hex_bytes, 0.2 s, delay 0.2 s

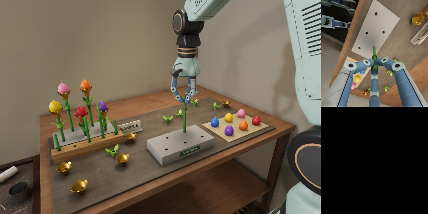R 84 270 663, 0 100 1, -49 -1 87, 6, tips 0 -10 146, 10 6 146, -10 6 146. Base. Camera 452, -1 41 91, 100 2 0

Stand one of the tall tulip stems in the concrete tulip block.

812805707800800800D228007B58008308237FE7CF81B7FE800800800
